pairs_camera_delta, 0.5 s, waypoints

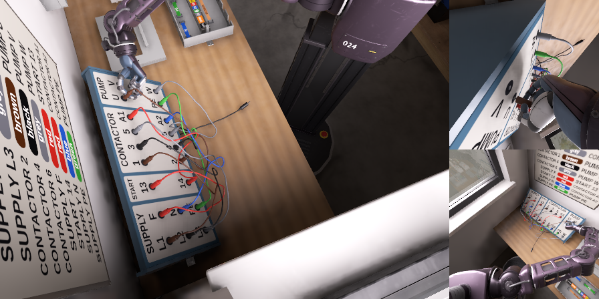R -287 -153 879, -29 94 -20, 70 35 62, 0, tips 12 33 89, 15 52 92, 5 38 52, -9 37 47, -18 36 42. Base. Camera 958, 4 -34 -94

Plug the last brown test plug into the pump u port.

position x=-7 y=+2 z=+5 rotation rx=+0.1 ry=+0.3 rz=+0.5 thumb thumb_x=+6 thumb_y=+23 thumb_z=-18 index index_x=+7 index_y=-27 index_z=-21 middle middle_x=+0 middle_y=+0 middle_z=+0 ring ring_x=+0 ring_y=+0 ring_z=+0 little little_x=+0 little_y=+0 little_z=+0
